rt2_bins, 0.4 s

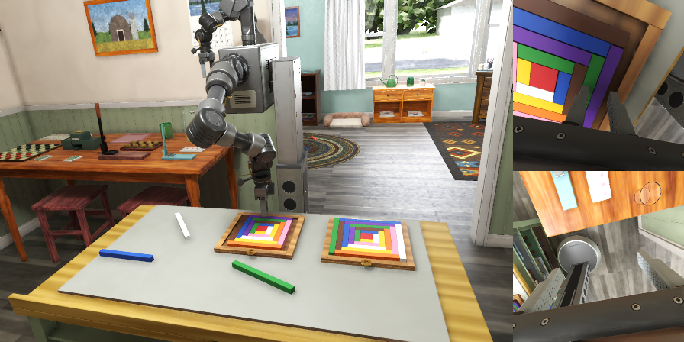R 413 -349 517, 0 0 -100, 0 -100 0, 110. L -85 420 66, 0 0 -100, 11 -99 0, 28. Base. Camera -449 1636 711, 28 -89 -35, -96 -27 -8

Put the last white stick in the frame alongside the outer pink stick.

0 128 128 128 128 128 128 0 162 136 128 128 128 185 189 128 128 128
